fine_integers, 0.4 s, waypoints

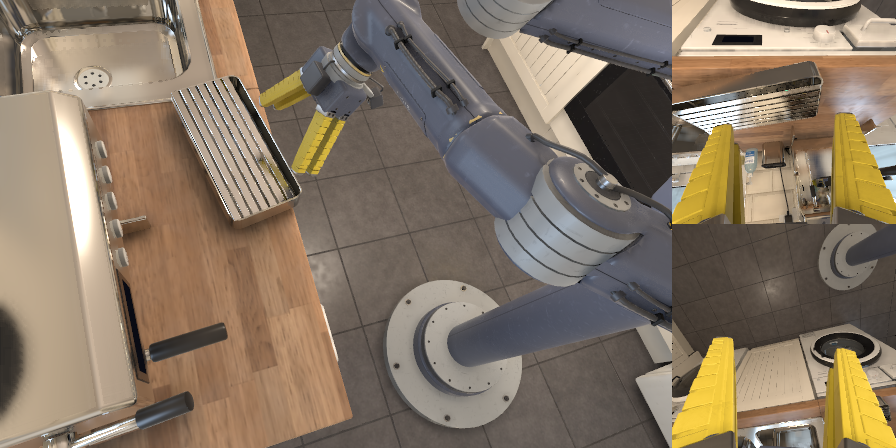R 374 -550 1144, 0 0 -100, 0 100 0, 110. L 737 -133 1033, 48 29 -83, -47 88 3, 110. Camera 741 292 1643, -14 -42 -90, -98 -6 18
37418,-54963,114399,2,31412,-34,11011,73694,-13283,103290,-6130,24959,2291,11010

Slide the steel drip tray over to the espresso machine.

37429,-54965,114389,-1,31415,-7,11014,75585,-14324,100221,-6833,23635,2519,11015
